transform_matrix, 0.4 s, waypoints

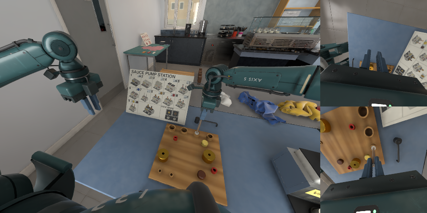R 527 -56 160, 0 0 -100, 100 -4 0, 9. L 327 352 260, 0 0 -100, 100 -4 0, 17. Base. Camera 111 26 519, 74 24 -63, 30 -95 0
right matrix: 0.036 0.999 0.002 0.527 0.999 -0.036 0.001 -0.056 0.001 0.002 -1.000 0.160; gripper: 0.009
left matrix: 0.039 0.999 -0.001 0.327 0.999 -0.039 -0.002 0.352 -0.002 -0.001 -1.000 0.260; gripper: 0.017
base: 0.000 0.000 0.000

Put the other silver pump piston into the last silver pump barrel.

right matrix: 0.036 0.999 0.004 0.516 0.999 -0.036 0.002 -0.106 0.002 0.004 -1.000 0.209; gripper: 0.000
left matrix: 0.038 0.999 0.000 0.327 0.999 -0.038 -0.002 0.352 -0.002 0.000 -1.000 0.260
